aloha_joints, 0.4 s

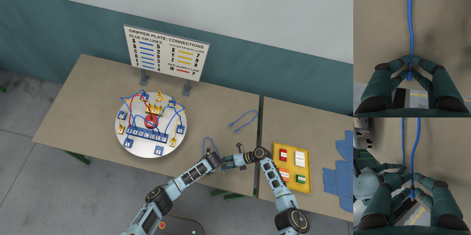R joints 65 32 -80 52 119 -76 82, 536 -136 842, -20 65 -73, 22 -70 -68, 1, tips 18 -8 132, 19 9 131, -19 12 131, -19 -11 131. L joints 45 -10 -48 56 26 -94 143, 496 -43 795, 0 0 -100, 14 -99 0, 2, tips 18 7 131, 19 -10 131, -19 -17 131, -19 6 131. Torso joints 705. Base. Camera 250 150 1939, 42 2 -91, 20 -98 7
[0.779, -0.176, -0.842, 0.985, 0.459, -1.643, 2.502, 0.01, 0.018, 0.007, 0.131, 0.019, -0.010, 0.131, -0.019, -0.017, 0.131, -0.019, 0.006, 0.131, 1.137, 0.552, -1.398, 0.915, 2.082, -1.328, 1.433, 0.01, 0.018, -0.008, 0.132, 0.019, 0.009, 0.131, -0.019, 0.012, 0.131, -0.019, -0.011, 0.131, 0.705, 0.000, 0.000, 0.000]

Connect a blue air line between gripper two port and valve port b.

[0.728, -0.057, -0.831, 1.330, 0.456, -1.760, 2.429, 0.00, 0.018, -0.017, 0.117, 0.019, 0.025, 0.109, -0.019, 0.016, 0.112, -0.019, -0.026, 0.108, 1.254, 0.688, -1.471, 1.255, 1.901, -1.244, 1.680, 0.00, 0.018, 0.017, 0.117, 0.019, -0.026, 0.108, -0.019, -0.021, 0.110, -0.019, 0.022, 0.110, 0.706, 0.000, 0.000, 0.000]
